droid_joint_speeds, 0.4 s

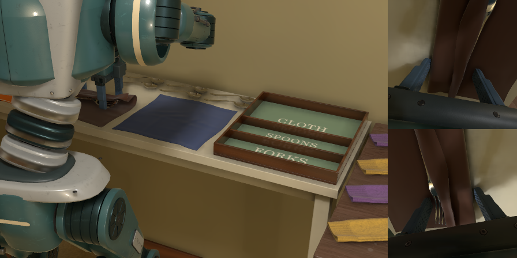R joints 69 9 -91 77 70 -82 -6, 459 10 16, 0 -1 -100, 97 -26 0, 74. L joints 61 28 -78 83 65 -85 -52, 490 131 15, -1 0 -100, -97 26 1, 74. Torso joints 376. Base. Camera -992 -493 719, 87 16 -46, 18 -98 1

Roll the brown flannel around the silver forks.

[0.00, -0.01, 0.01, -0.05, 0.01, 0.01, -0.04, 0.38, 0.01, -0.02, 0.00, -0.05, 0.00, 0.00, -0.02, 0.38, 0.000, 0.000, 0.000, 0.000]
